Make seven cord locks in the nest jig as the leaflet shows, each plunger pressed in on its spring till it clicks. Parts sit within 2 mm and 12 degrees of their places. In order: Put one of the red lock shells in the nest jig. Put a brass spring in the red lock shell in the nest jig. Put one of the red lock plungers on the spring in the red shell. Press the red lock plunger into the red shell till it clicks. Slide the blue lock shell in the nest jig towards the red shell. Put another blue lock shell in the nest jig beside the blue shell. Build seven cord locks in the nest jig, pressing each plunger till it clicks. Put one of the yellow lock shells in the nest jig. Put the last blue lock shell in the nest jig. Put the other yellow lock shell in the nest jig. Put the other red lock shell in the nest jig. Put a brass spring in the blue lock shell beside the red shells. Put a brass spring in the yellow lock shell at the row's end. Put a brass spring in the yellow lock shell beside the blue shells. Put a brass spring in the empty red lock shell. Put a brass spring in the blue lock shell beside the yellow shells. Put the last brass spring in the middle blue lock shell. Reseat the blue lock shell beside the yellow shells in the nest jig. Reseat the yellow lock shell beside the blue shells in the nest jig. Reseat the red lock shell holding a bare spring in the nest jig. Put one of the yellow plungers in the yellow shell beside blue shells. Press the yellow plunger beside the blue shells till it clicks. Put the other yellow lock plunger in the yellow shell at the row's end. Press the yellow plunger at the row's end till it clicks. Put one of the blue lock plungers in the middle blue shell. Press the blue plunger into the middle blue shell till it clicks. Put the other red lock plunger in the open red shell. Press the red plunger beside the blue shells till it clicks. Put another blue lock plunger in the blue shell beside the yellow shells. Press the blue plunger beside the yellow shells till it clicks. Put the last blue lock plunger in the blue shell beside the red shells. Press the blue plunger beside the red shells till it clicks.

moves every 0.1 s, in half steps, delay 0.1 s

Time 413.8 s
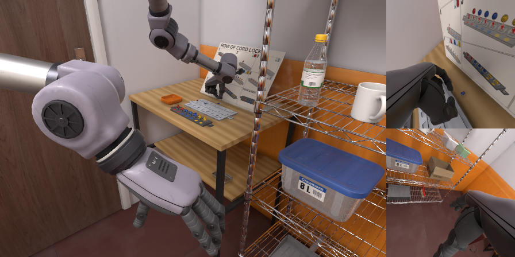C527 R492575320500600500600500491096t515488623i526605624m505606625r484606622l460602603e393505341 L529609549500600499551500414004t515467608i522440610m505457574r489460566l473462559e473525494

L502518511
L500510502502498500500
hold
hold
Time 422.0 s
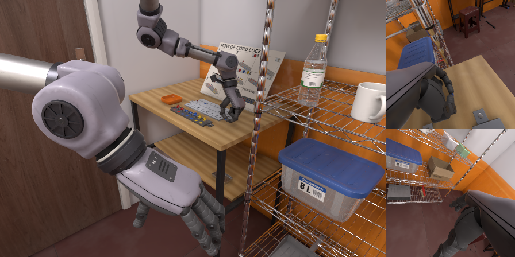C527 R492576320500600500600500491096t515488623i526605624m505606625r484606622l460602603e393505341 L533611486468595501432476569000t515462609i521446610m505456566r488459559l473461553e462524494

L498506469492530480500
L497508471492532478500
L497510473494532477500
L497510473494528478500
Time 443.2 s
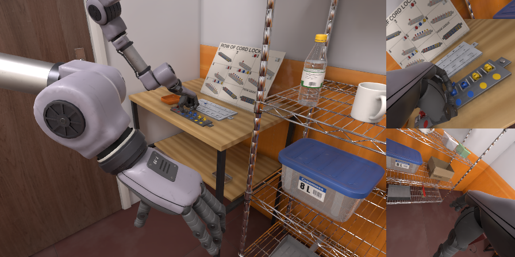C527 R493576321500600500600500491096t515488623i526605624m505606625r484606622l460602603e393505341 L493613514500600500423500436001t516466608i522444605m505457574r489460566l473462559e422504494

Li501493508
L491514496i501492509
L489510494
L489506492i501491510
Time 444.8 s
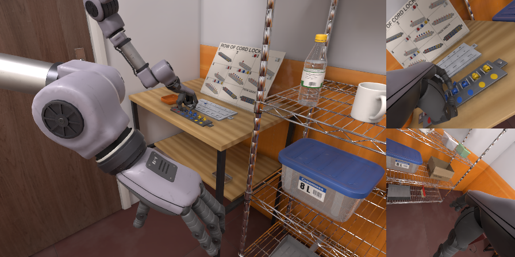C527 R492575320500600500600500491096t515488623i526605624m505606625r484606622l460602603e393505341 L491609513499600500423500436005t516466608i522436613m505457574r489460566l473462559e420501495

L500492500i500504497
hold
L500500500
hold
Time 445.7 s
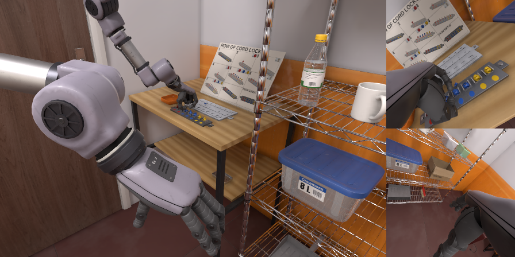C527 R492575320500600500600500491096t515488623i526605624m505606625r484606622l460602603e393505341 L492609513499600500423499436003t516466608i522440609m505457574r489460566l473462559e420500496

hold
L500506500
L500506500
L500508500
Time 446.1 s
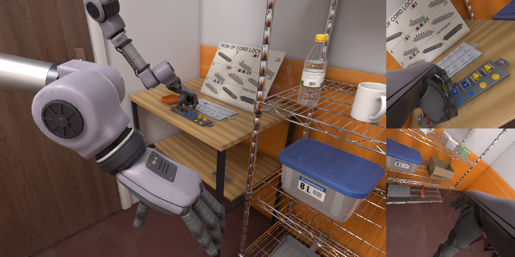C527 R492575320500600500600500491096t515488623i526605624m505606625r484606622l460602603e393505341 L492611514499600500423500436003t516466608i522440609m505457574r489460566l473462559e421502495

L500510500
L498512500
L496516499i500499502
L496518499
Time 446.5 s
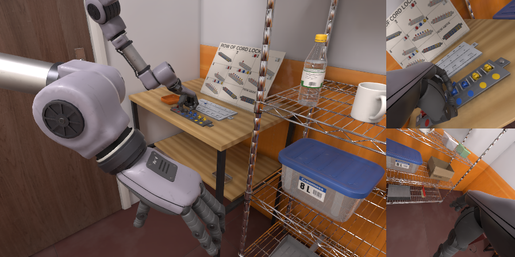C527 R493576321500600500600500491096t515488623i526605624m505606625r484606622l460602603e393505341 L493612514500600500423500436002t516466608i522442607m505457574r489460566l473462559e421503494

L494520499i500497505
L493520497
L491518496i501494507
Li501493508
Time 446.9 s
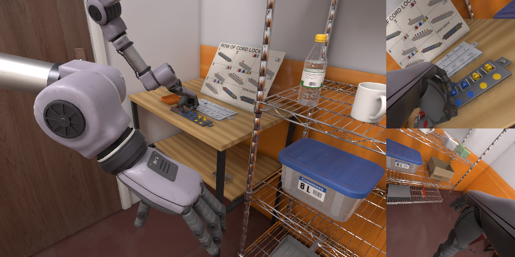C527 R493576321500600500600500491096t515488623i526605624m505606625r484606622l460602603e393505341 L493613515500600500423501436000t516466608i522445605m505457574r489460566l473462559e422504494

Li501491510
Li501491510
Li501490511
Li501489511
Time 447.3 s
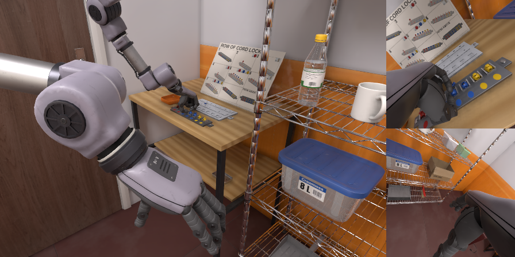C527 R493576321500600500600500491096t515488623i526605624m505606625r484606622l460602603e393505341 L493613515501600500423501436000t516466608i522444605m505457574r489460566l473462559e422504494

Li501488511
Li501487511
hold
L491516494i501486511
L489510492
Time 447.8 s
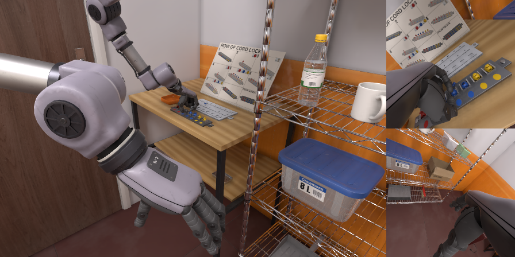C527 R493576321500600500600500491096t515488623i526605624m505606625r484606622l460602603e393505341 L493612514501600500423501436001t516466608i522444607m505457574r489460566l473462559e421504494

L489508492i501486510
L491506494i501487508
L493504495
L494504497
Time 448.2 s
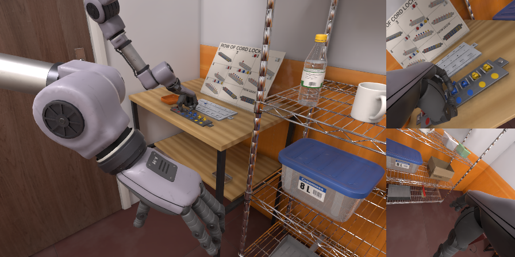C527 R492576321500600500600500491096t515488623i526605624m505606625r484606622l460602603e393505341 L492611513500600500423500436003t516466608i522439612m505457574r489460566l473462559e420503494

L498504498i501491504
L500502498i501493503
L500502498
L500500500i500496502
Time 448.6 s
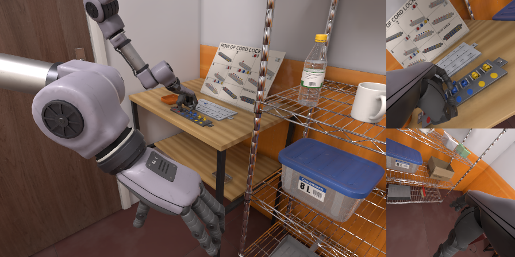C527 R492576320500600500600500491096t515488623i526605624m505606625r484606622l460602603e393505341 L491611513500600500423500436005t516466608i522435613m505457574r489460566l473462559e420502495

L500494500i500498501
L500488500i500499500
L500486500i500503498
L500488500i500506496
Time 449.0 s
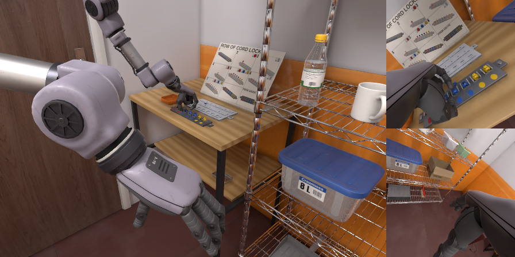C527 R492575320500600500600500491096t515488623i526605624m505606625r484606622l460602603e393505341 L491609513499600500423500436006t516466608i523434614m505457574r489460566l473462559e420500495

Li500506496
Li500504497
Li500502499
hold
hold
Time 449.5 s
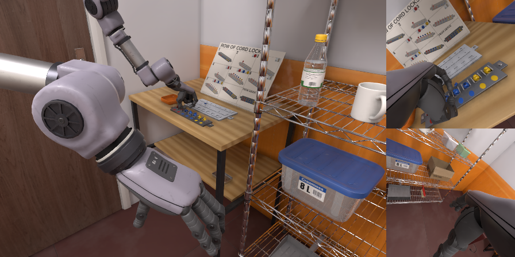C527 R492575320500600500600500491096t515488623i526605624m505606625r484606622l460602603e393505341 L491608513499600500423499436002t516466608i522440610m505457574r489460566l473462559e419499496

L500496500
L500492500
L500486502
L500484500
L498488500
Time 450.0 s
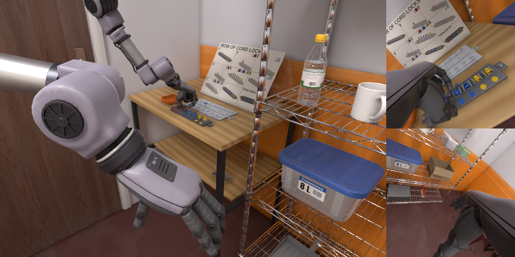C527 R492575320500600500600500491096t515488623i526605624m505606625r484606622l460602603e393505341 L491606513499600500423499436002t516466608i522440610m505457574r489460566l473462559e419498498

hold
L500500500
hold
hold
B496506496
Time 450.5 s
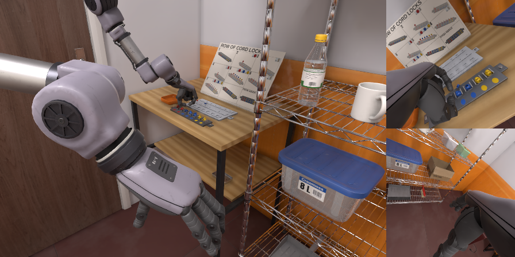C527 R492575320500600500600500491096t515488623i526605624m505606625r484606622l460602603e393505341 L491605513499600500423500436002t516466608i522440610m505457574r489460566l473462559e419496499

B489515488
B481527480
B474537472
B469545466
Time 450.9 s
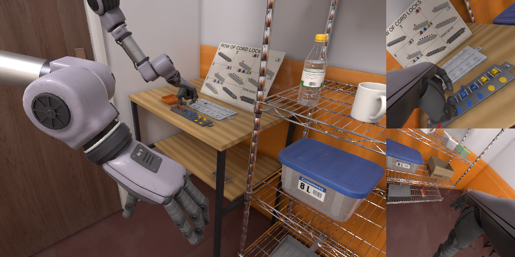C527 R485575327500600500599500487096t515488623i526605624m505606625r484606622l460602603e388505349 L492605519499600500420500439002t516466608i522440610m505457574r489460566l473462559e419496505

B466551461
B464554459
B464554459
B465552460
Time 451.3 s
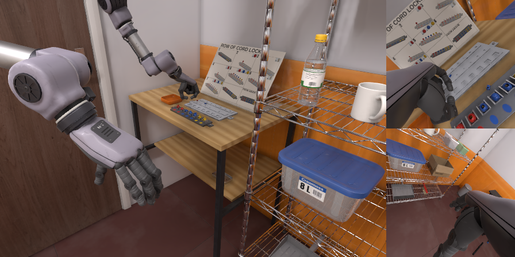C527 R466575347500600500597500476096t515488623i526605624m505606625r484606622l460602603e373505378 L494605537499600500414500449002t516466608i522440610m505457574r489460566l473462559e420496531

B468548464
B472540469
B478531476
B486520484
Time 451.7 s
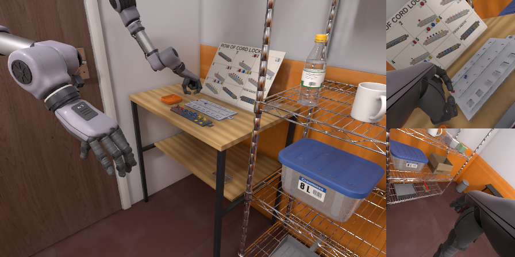C527 R450576367500600500594500466096t515488623i526605624m505606625r484606622l460602603e361505409 L497604554499600501409500458002t516466608i522440610m505457574r489460566l473462559e423496555

B494509493
hold
hold
hold
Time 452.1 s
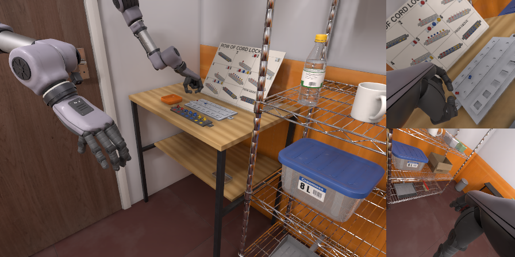C527 R448575370500600500594500465096t515488623i526605624m505606625r484606622l460602603e358505417 L499605556499600500409499459002t516466608i522440610m505457574r489460566l473462559e425496562

hold
hold
hold
L500496498507506503500t500501501i500499500
L503492496519512506500
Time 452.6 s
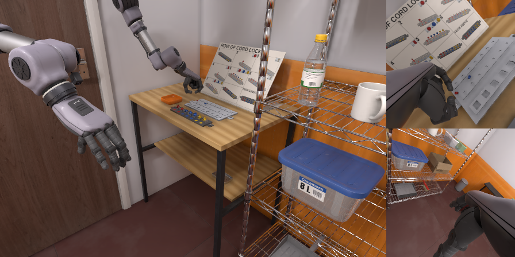C527 R448576370500600500594500465096t515488623i526605624m505606625r484606622l460602603e358505417 L498605556499600501408499460002t516466608i522440610m505457574r489460566l473462559e424496561

L503492494528518511500t500501500
L503494493535524517500
L505496493541528522500
L505498493544530527500
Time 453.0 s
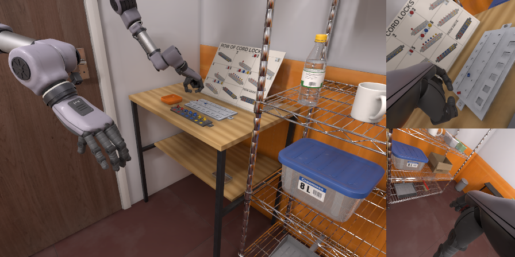C527 R448576370500600500594500465096t515488623i526605624m505606625r484606622l460602603e358505417 L499603556493598519404499471004t516467608i522439610m505457574r489460566l473462559e423499558

L508500491543532532500
L508502491542534536500
L507502493539536540500
L505504495537534544500
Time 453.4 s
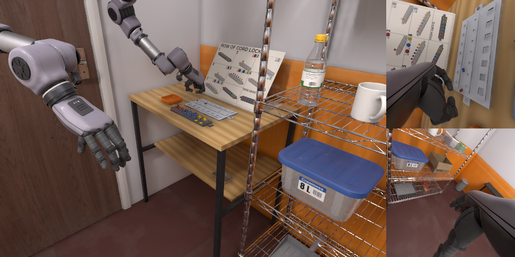C527 R448576370500600500594500465096t515488623i526605624m505606625r484606622l460602603e358505417 L500602555481585550402484491004t516467608i522439610m505457574r489460566l473462559e422509549

L505504495532534547500
L505504495529534550500
L503504494523534551500
L503504496519536552500
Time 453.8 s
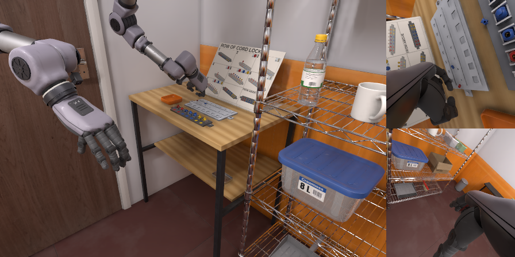C527 R448575370500600500594500465096t515488623i526605624m505606625r484606622l460602603e358505417 L500602555472562573412453507004t516467608i522439610m505457574r489460566l473462559e426519539

L502506498516536554500
L502506498512536555500
L503504496506538556500
L502502498502536555500
